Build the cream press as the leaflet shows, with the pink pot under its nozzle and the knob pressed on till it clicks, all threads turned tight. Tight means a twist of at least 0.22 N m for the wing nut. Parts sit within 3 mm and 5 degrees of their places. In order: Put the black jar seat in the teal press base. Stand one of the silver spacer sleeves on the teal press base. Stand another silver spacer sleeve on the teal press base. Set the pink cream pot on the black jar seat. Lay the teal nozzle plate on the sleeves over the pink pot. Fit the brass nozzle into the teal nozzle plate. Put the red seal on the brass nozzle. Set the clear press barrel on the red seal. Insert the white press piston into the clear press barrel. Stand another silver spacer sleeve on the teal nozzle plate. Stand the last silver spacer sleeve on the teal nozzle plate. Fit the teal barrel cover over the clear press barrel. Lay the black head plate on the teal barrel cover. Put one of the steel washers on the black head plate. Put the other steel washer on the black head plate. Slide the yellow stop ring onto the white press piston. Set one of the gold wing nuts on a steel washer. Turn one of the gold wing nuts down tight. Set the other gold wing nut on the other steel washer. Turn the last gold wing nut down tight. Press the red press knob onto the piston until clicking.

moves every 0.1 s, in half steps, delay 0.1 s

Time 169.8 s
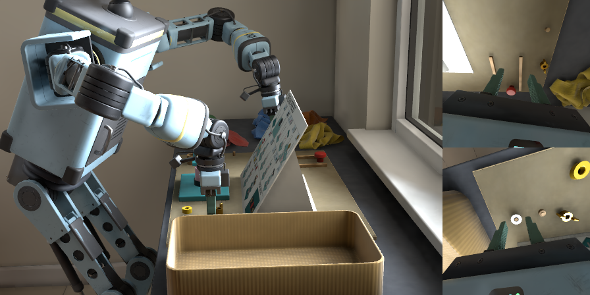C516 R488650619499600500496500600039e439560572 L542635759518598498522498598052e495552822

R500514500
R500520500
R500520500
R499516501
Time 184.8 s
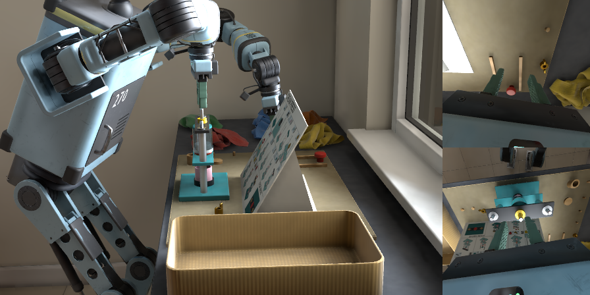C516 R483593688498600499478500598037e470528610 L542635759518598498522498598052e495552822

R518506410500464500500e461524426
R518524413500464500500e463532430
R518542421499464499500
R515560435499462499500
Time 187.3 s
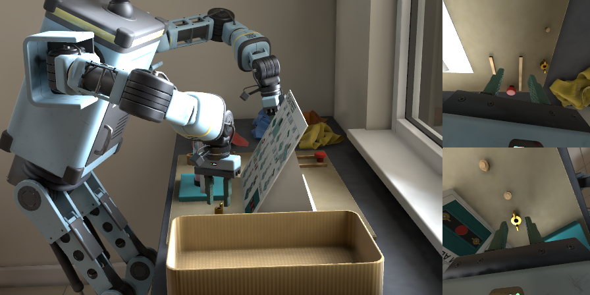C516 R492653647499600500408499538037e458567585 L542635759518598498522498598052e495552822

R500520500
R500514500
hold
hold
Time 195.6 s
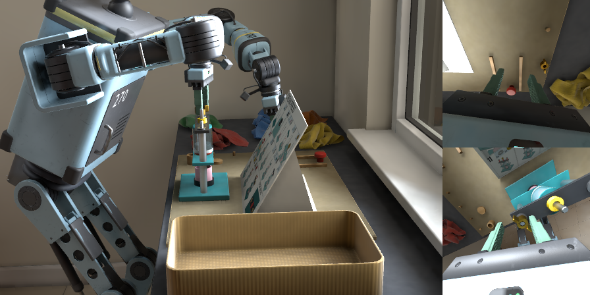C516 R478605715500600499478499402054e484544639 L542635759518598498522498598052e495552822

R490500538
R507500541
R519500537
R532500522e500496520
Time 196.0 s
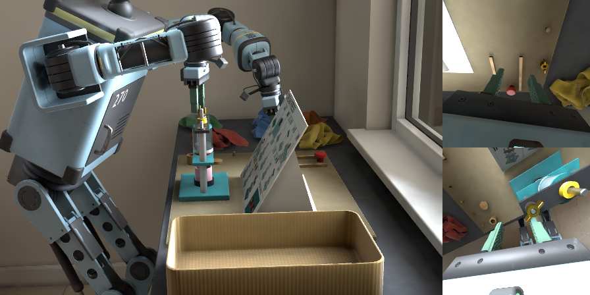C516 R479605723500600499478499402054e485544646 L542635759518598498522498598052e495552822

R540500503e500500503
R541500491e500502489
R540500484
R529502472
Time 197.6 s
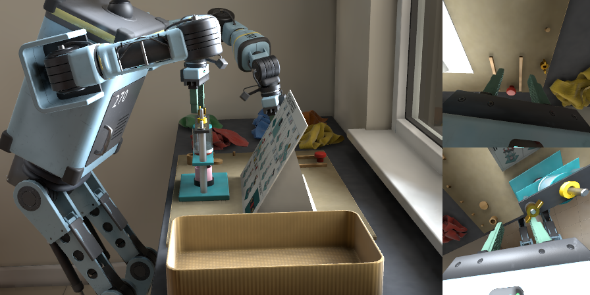C516 R479606723500600499478499402054e485543646 L542635759518598498522498598052e495552822

R540500503
R541500491
R540500484
R529502472
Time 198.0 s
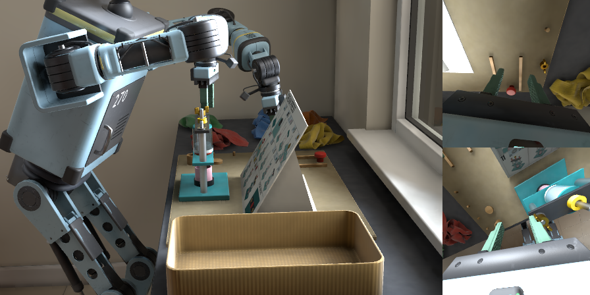C516 R487606722500600499478499402054e485545645 L542635759518598498522498598052e495552822

R512502463
R493500459
R481500463
R468500478
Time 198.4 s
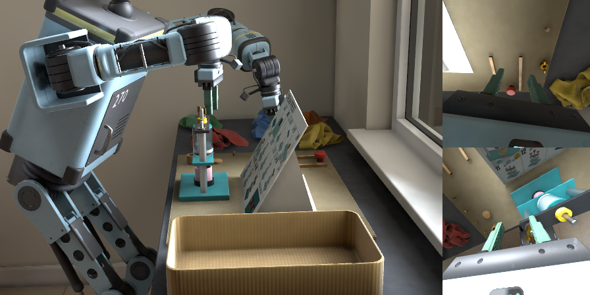C516 R486606715500600499478499402054e484545638 L542635759518598498522498598052e495552822

R462500495e497488500
R459500509
R460500516
R471502528
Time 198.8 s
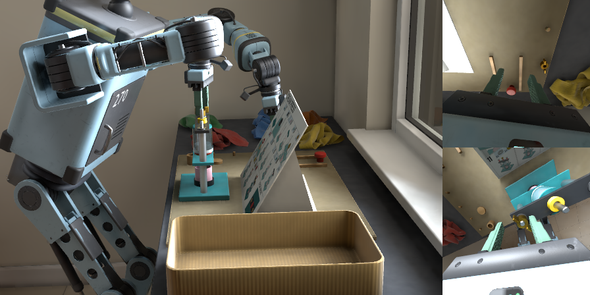C516 R478606715500600499478499402054e484544639 L542635759518598498522498598052e495552822

R490500538
R507500541
R519500537
R532500522
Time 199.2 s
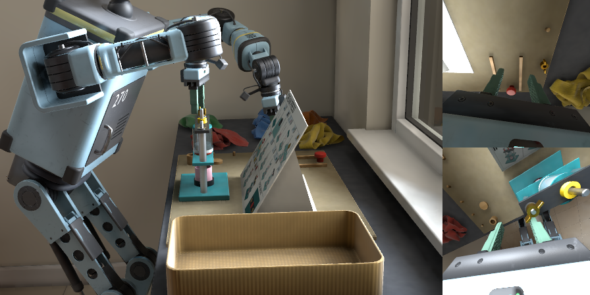C516 R479606723500600499478499402054e485544646 L542635759518598498522498598052e495552822

R540500503
R543500489
R540500484
R527502473e498494475
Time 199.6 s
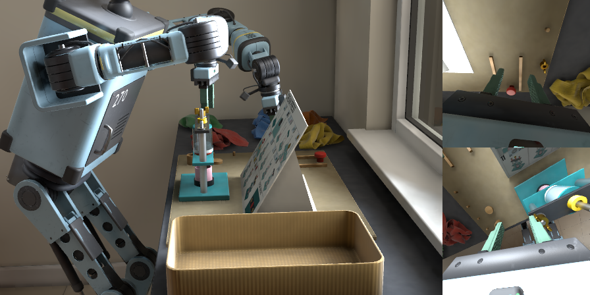C516 R487606722500600499478499402054e485546645 L542635759518598498522498598052e495552822

R512502463e496492465
R493500459
R479500462
R468500478
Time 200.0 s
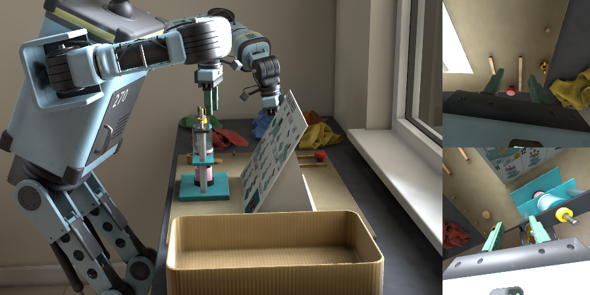C516 R486606715500600499478499402054e484545638 L542635759518598498522498598052e495552822

R465502492
R472502491
R483500483
R493498484
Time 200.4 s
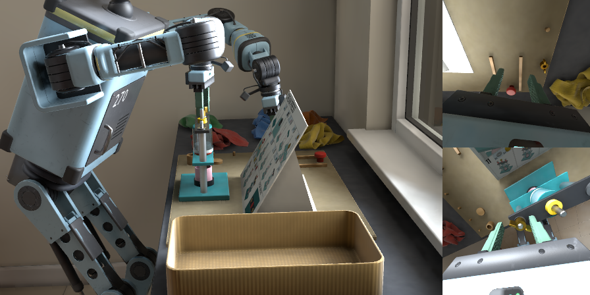C516 R481606712500600499478499402054e484544635 L542635759518598498522498598052e495552822

hold
hold
R501500501
hold
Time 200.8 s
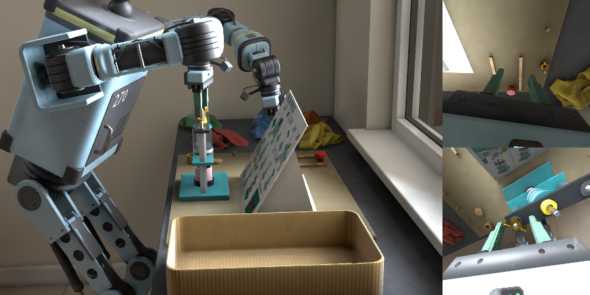C516 R481606711500600499478499402054e484544634 L542635759518598498522498598052e495552822

hold
R500502500500500500460
R500502500500500500460
R500500500500500500463
hold
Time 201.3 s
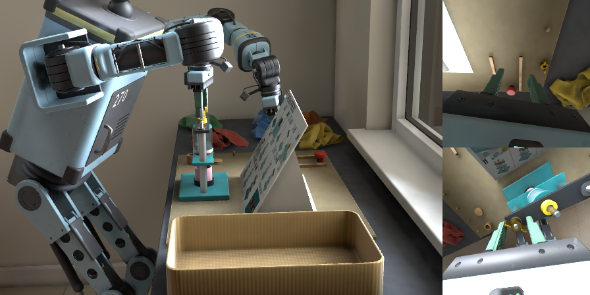C516 R481606711500600499478499402029e484544634 L542635759518598498522498598052e495552822

hold
hold
R500500500500518500500
R500500500500552500500
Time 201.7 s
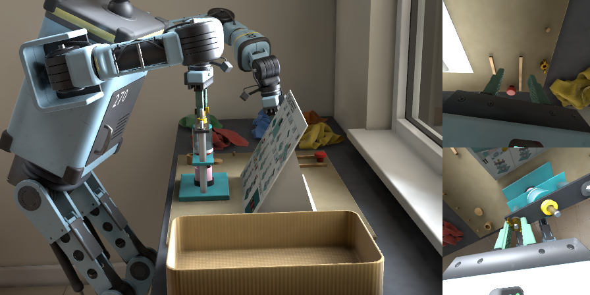C516 R481606711500600499477499403021e484544634 L542635759518598498522498598052e495552822

R500500500500576500490e497484503
R500500500500584500500
R500500500500584500500
R500500500500584500500e497482503
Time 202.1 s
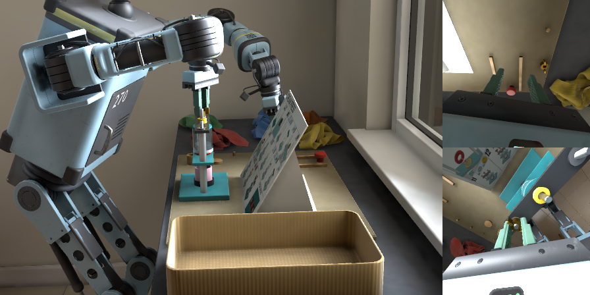C516 R481606711500600499430499429021e483542634 L542635759518598498522498598052e495553822

R500500500500584500500
R500500500500586500500
R500500500500584500500
R500500500500582500500e494478503
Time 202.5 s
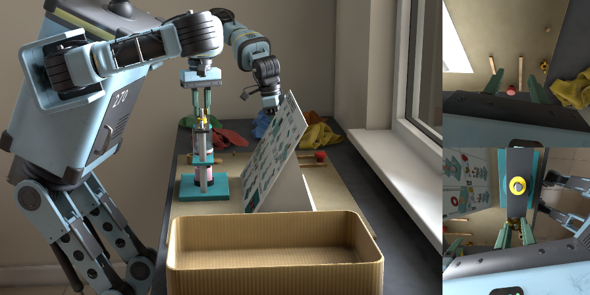C516 R481606711500600499401499484021e482538635 L542635759518598498522498598052e495552822

R500500500500576500500
R500498500500566500500
R500498500500554500500
R500498500500544500500
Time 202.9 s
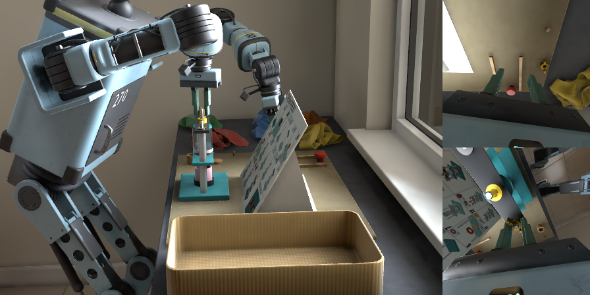C516 R481607711500600499407500536021e482535635 L542635759518598498522498598052e495552822

R500498500500536500500
R500498500500528500500
R500498500500518500500
hold
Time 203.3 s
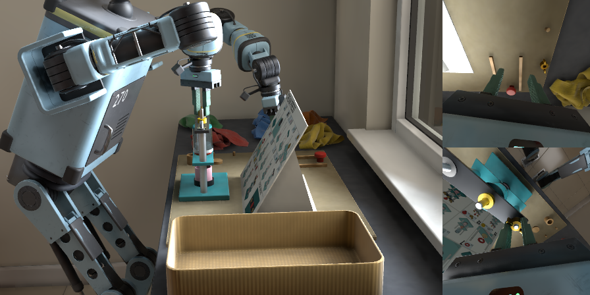C516 R481607711500600499417500556021e481534636 L542635759518598498522498598052e495552822

hold
hold
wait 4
R500496500500520500500e496486501
R500496500500536500500
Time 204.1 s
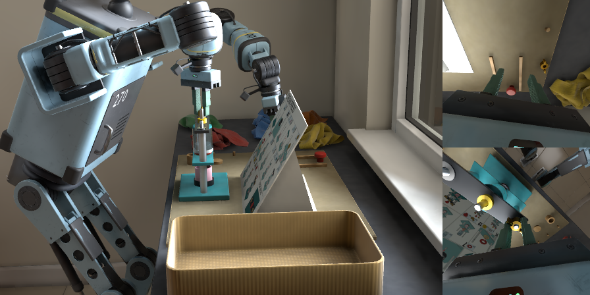C516 R481607711500600499419500559021e481533636 L542635759518598498522498598052e495552822

R500496500500530500500
hold
hold
hold
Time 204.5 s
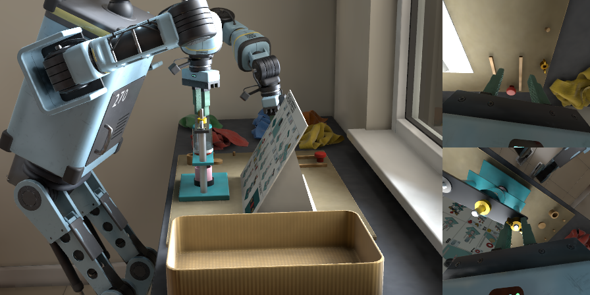C516 R481607711500600499429500570021e481532636 L542635759518598498522498598052e495552822

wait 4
R500494500500504500526
hold
hold
hold
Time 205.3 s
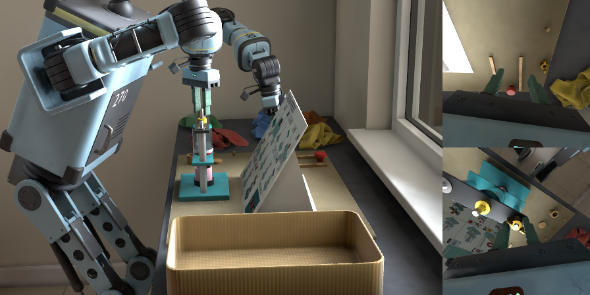C516 R481606711500600499430500571043e481532636 L542635759518598498522498598052e495552822

R500502500
hold
R500494500 L501500501499494501500
R499484499 L503502506499486501500
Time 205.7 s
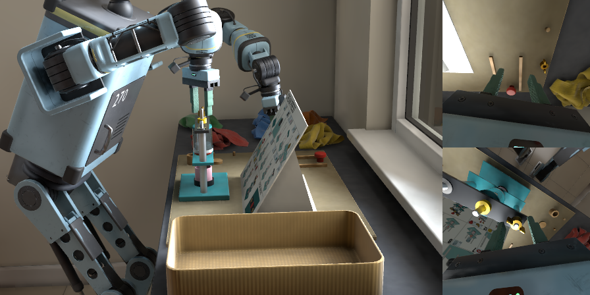C516 R481605711500600499430500571047e481532636 L542635759518598498520499598052e495552822

R502468487 L503504511499472501500
R503454472 L504508518497456503500
R505450448 L508508523494444503500
R505456425e470480423 L508510526496438504500
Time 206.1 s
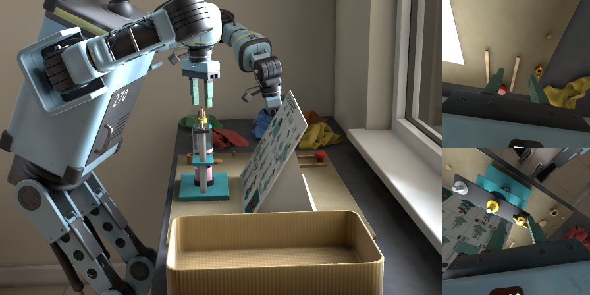C516 R481597705500600499430500571047e478528629 L543636763516599500490502599052e495554823

R507466407e463488410 L507510524496436504503
R508476400e459498406 L507508524494436506500
R508486397e455508405 L507508524494436506500
R510496395e450516406 L505510526496436504500
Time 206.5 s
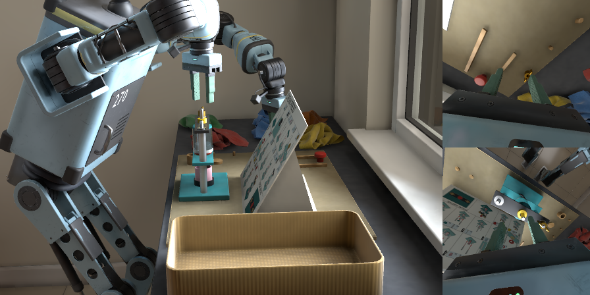C516 R483591684500600500430500571047e469527609 L544638769512599503445504584055e494555824

R510504395e446520410 L505512526496436504500
R510506395e442520417 L505510526496436504500
R510508395e437524421 L507510524494436506503
R510510395e436528428 L507510524494436506500
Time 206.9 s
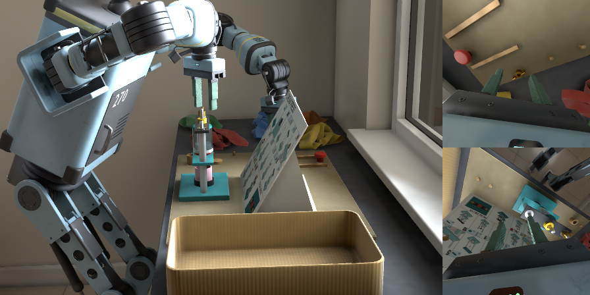C516 R486592662499600500430500571047e457532590 L545641774507600503413504548058e493557825

R508510394e434532435 L507510524496434504500
R510508395e433528443 L505510523496430504500
R510510395500498500500e433526451 L505514520496436504500
R510510395 L505518514496452504500
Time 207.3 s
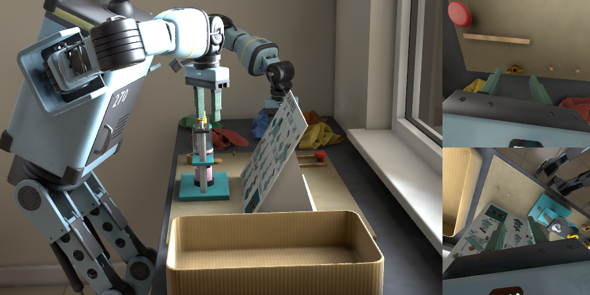C516 R488594639499600500429499571047e442539577 L547643779502600502400502501058e493558826

R508508394 L504522513497472503500
R508508394 L503518509
R508508397 L501512504500498500500
R508510403e456514484
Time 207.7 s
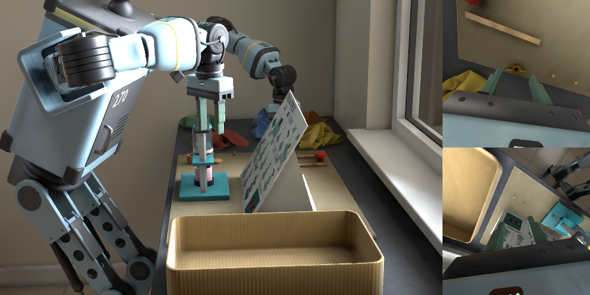C516 R490596617499600500429499570047e429545570 L547647781501600501401501488058e493560826

R507508421
R505504442
R502504467 L500502500
R502502487
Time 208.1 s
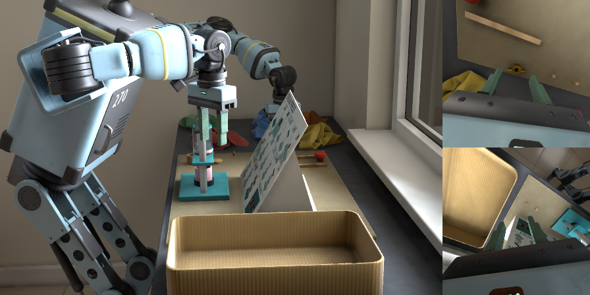C516 R491597604499600500429499570047e423547568 L547647781501600501401501488058e493560826

hold
hold
hold
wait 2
R500502503
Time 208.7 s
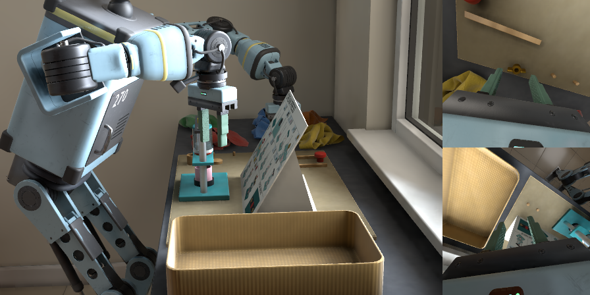C516 R492597603499600500429499571047e423547568 L547647781501600501401501488058e493560826

R500504503
hold
hold
hold
L500506500
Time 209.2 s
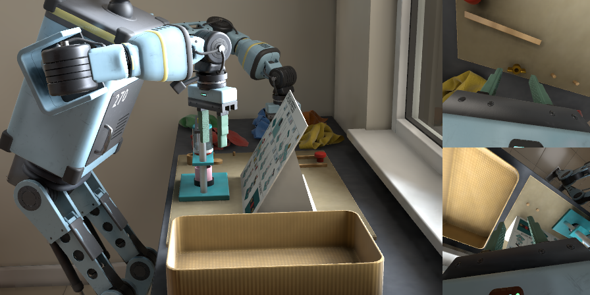C516 R492598604499600500429499571047e423547568 L547647781501600501401501488058e493560826

L500512500500502500500
L499522499
L499528499501502501500
L500532500
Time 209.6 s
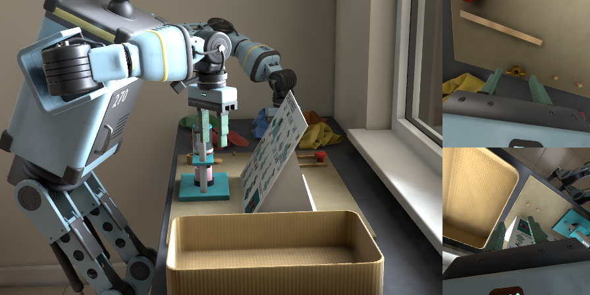C516 R492598604499600500429499571047e423547568 L547651781500600501401500489058e494562824

L501530499500502500500e509506489
L500522500
L500514500
hold
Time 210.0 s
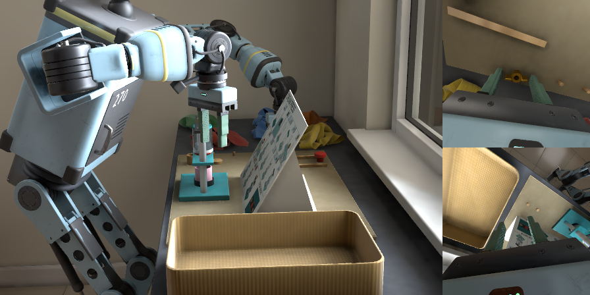C516 R492598604499600500429499571047e423547568 L547656781500600501400500490058e495563823

hold
L500500500500500500478
hold
hold
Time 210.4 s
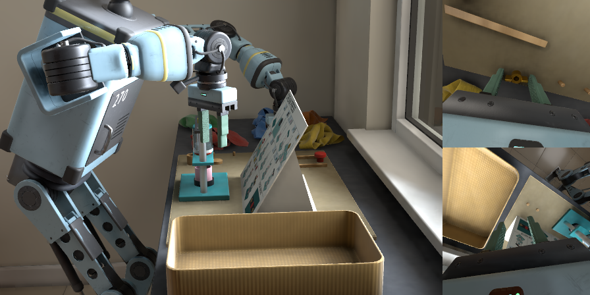C516 R492598604499600500429499571047e423547568 L547657781500600501400500490044e495564823

hold
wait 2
L499488499500500500490
L496474493500498500500
L486456477500494500500
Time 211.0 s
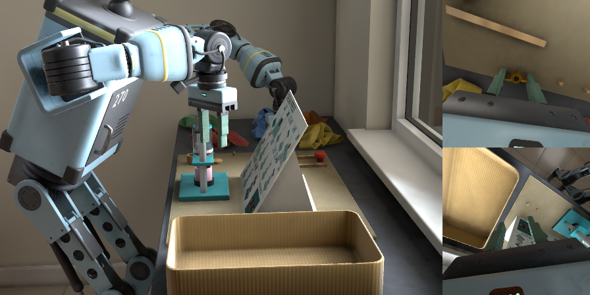C516 R492598604499600500429499571047e423547568 L547654780500600501401500490043e495562823

L475442460500488500500
L461438443500472500500
L453440429501456501500
L449442422501454501500e514472480
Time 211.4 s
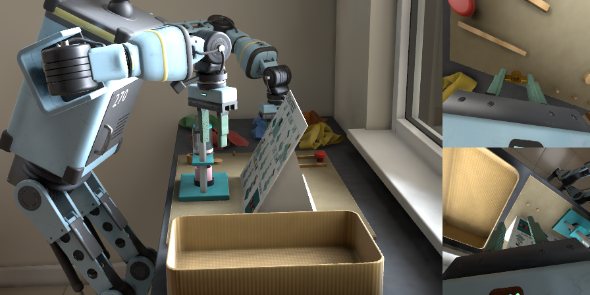C516 R492598604499600500429499571047e423547568 L539642768501600501404501470043e495557823

L447442417499456501500e517470475
L447444417499458501500e519470471
L447442417500458500500e523472461
L447442417500458500500e523468458
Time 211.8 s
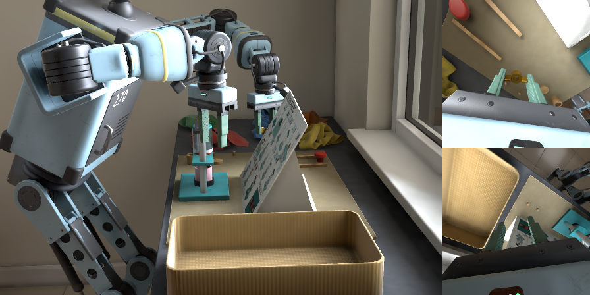C516 R492598604499600500429500571047e423547568 L528629750501600501418501442043e499551817

L447444417500458500500e525466451
L447442417499458501500
L447444417499458501500
L447442417500458500500
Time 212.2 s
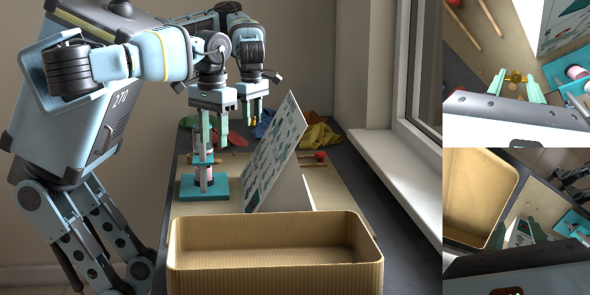C516 R492598604499600500429499571047e423548568 L517616732500600500440500420043e504544806

L449444419501458501500
L449442416500458500500e512450424
L449444416500456500500
L449444416500456500500
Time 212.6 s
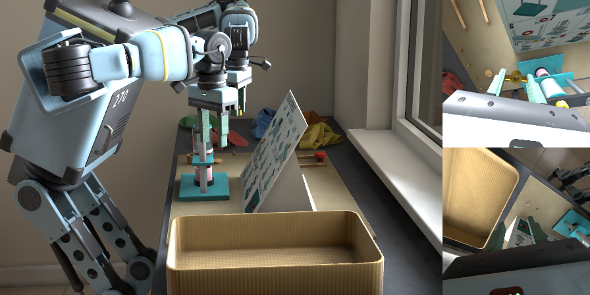C516 R492598604499600500429499571047e423547568 L506604713501600500468500405043e507534789

L447450417499458501500
L447458414499458499500
L447470412500456500500
L446486410500458500500e484472401
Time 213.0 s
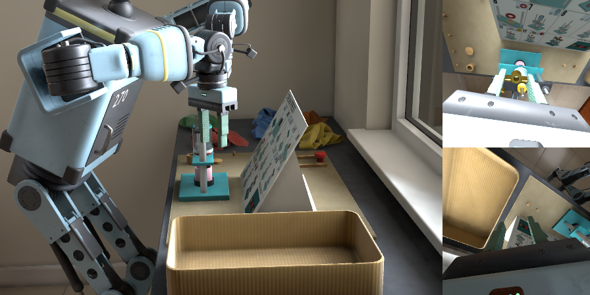C516 R492598604499600500429499571047e423547568 L495595694500600499499499400043e506526770

L446500413500460500500e479476404
L451514424499464499500
L460522439497470500500
L476520462497482500500
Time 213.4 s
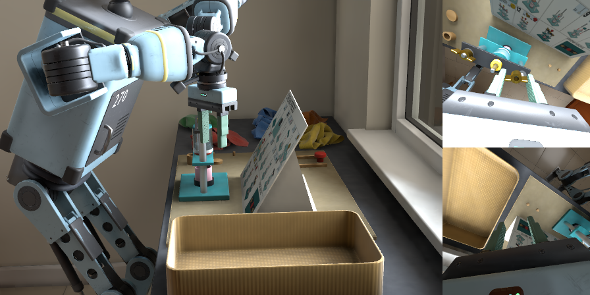C516 R492598603499600500429499571047e423547568 L484597678500600499525499403043e502523751

L490514481
L497508494
hold
hold
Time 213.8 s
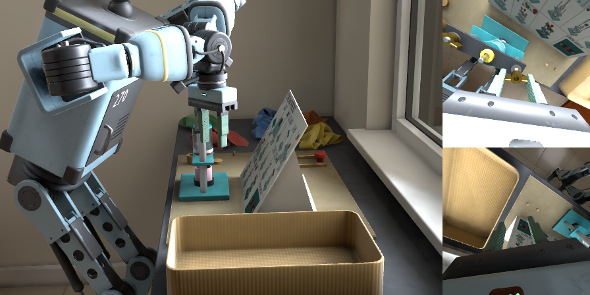C516 R492598604499600500429499571047e423547568 L483599675500600498528498404043e502524748

hold
L500502500500500503500
L500506500500500506500
L503510500500500506500
L503512500
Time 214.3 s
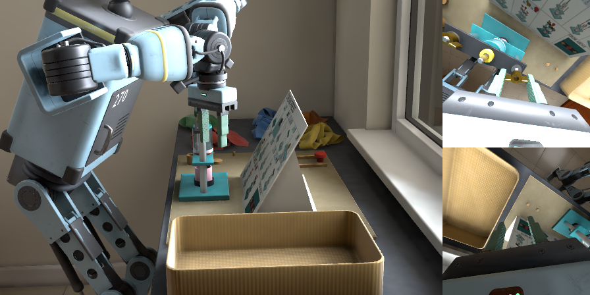C516 R492598604499600500429499571047e423547568 L483600675497600498528499404043e503526748

L500510500
L499508501
hold
hold
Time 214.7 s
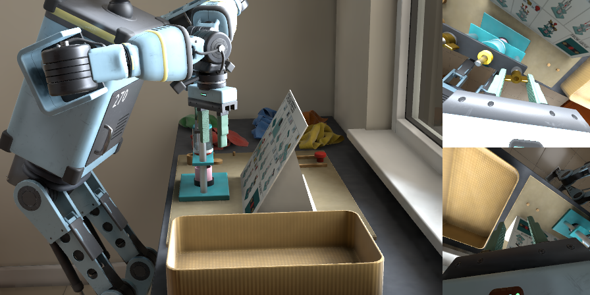C516 R492598604499600500429499571047e423547568 L483602675497600498528499404043e503527748

hold
L500502500
L500508500
L500512500500510500500
L500512500500524500500
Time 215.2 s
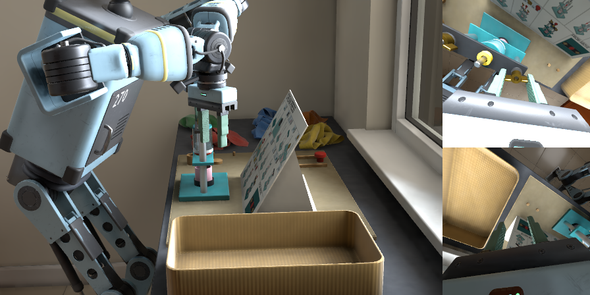C516 R492598604499600500429499571047e423547568 L483603675497600498525499403043e504528748

L500508500500546500500
L500504500500564500500
L500504500500560500500
L501504501500544500500
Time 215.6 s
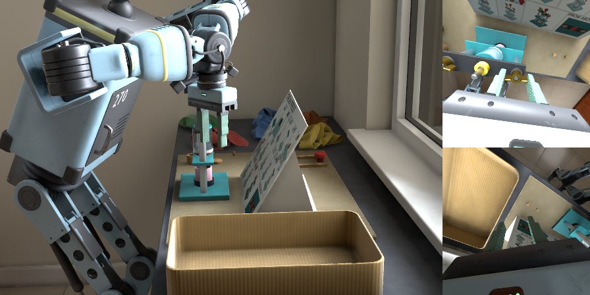C516 R492598604499600500429499571047e423547568 L483604675497600499487499401043e505531748

L501504501500524500500
hold
L500504500500502500500
hold
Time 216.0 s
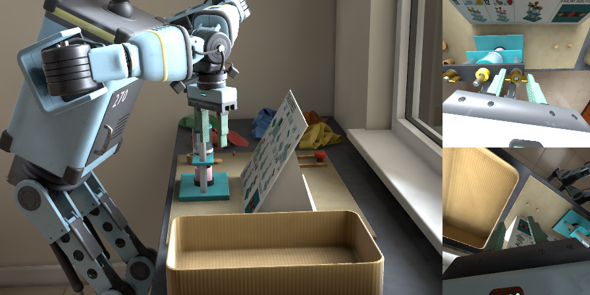C516 R492598604499600500429499571047e423547568 L483604675497600500476499403043e505532748

L500500500
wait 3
L500500500500500500511
hold
hold
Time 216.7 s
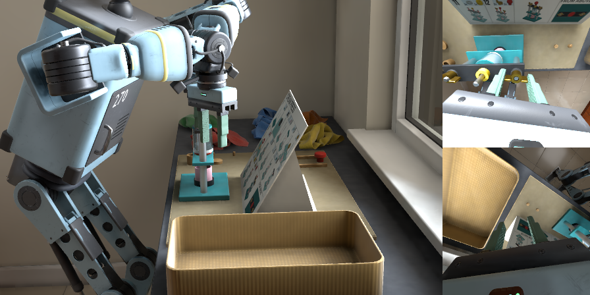C516 R492598604499600500429499571047e423547568 L483604675497600500476499403054e505532748

hold
hold
L489502503500500497500
L476504507499500496500
L475502497499500496500
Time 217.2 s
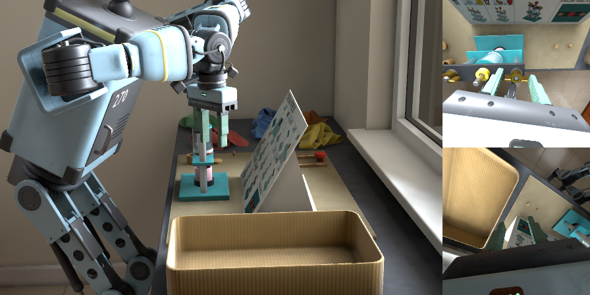C516 R492598604499600500429499571047e423547568 L481604676498600500476499403054e505531747

L482500481
L505500479
L527500488500500500500
L540500489
